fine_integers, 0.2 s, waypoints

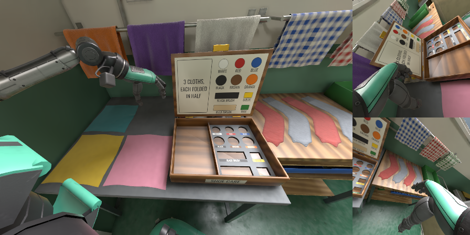R 404 -377 340, 0 0 -100, 100 0 0, 96, tips 15 -12 123, 21 106 124, 4 106 125, -13 107 122, -28 104 102. L 434 300 246, 18 8 -98, -76 65 -9, 73, tips 15 -3 125, 21 -92 126, 4 -89 125, -12 -90 122, -28 -94 107. Base. Head 26 35. Camera 138 38 490, 65 36 -68, 43 -90 -6
40397,-37722,33972,-22210,-22209,-9,9600,1493,-1202,12307,2112,10563,12425,394,10632,12533,-1255,10667,12163,-2816,10434,10224,43422,29995,24577,-12436,26676,-94,7279,1505,-277,12455,2089,-9177,12587,420,-8935,12546,-1222,-8969,12150,-2776,-9415,10732,0,0,0,4511,6189

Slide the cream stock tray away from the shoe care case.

40411,-37729,33972,-22215,-22210,-2,9600,1492,-1200,12307,2112,10562,12425,393,10631,12533,-1256,10666,12164,-2816,10434,10224,45474,33260,21911,-10797,26957,7,6557,1506,-676,12454,2090,-8791,12586,420,-8492,12547,-1222,-8532,12150,-2765,-8677,10896,-8,-11,-2,4504,6187
